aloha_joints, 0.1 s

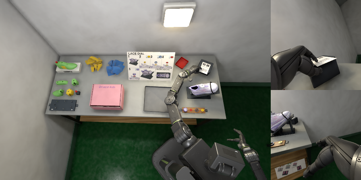R joints 43 50 -54 137 45 -62 81, 410 -35 103, -10 61 -79, 99 16 0, 81, tips 13 -11 103, 18 90 104, 3 89 105, -10 90 102, -24 88 86. L joints 39 52 -23 46 -35 32 113, 663 517 78, 69 -40 -61, -71 -22 -66, 11, tips 12 -22 105, 13 -56 106, 5 -36 63, -8 -34 56, -18 -33 50. Torso joints 640. Base. Camera -184 287 1389, 18 33 -93, 78 -62 -7
[0.675, 0.911, -0.410, 0.803, -0.616, 0.566, 1.973, 0.14, 0.012, -0.022, 0.105, 0.013, -0.056, 0.106, 0.005, -0.036, 0.063, -0.008, -0.034, 0.056, -0.018, -0.033, 0.050, 0.755, 0.878, -0.947, 2.399, 0.789, -1.074, 1.409, 1.00, 0.013, -0.011, 0.103, 0.018, 0.090, 0.104, 0.003, 0.089, 0.105, -0.010, 0.090, 0.102, -0.024, 0.088, 0.086, 0.640, 0.000, 0.000, 0.000]

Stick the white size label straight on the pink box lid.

[0.693, 0.898, -0.421, 0.792, -0.624, 0.560, 1.974, 0.06, 0.013, -0.027, 0.104, 0.013, -0.051, 0.105, 0.005, -0.036, 0.063, -0.008, -0.034, 0.055, -0.018, -0.033, 0.050, 0.755, 0.878, -0.947, 2.399, 0.789, -1.074, 1.409, 1.00, 0.013, -0.011, 0.103, 0.017, 0.090, 0.104, 0.003, 0.089, 0.105, -0.010, 0.090, 0.102, -0.023, 0.088, 0.086, 0.640, 0.000, 0.000, 0.000]
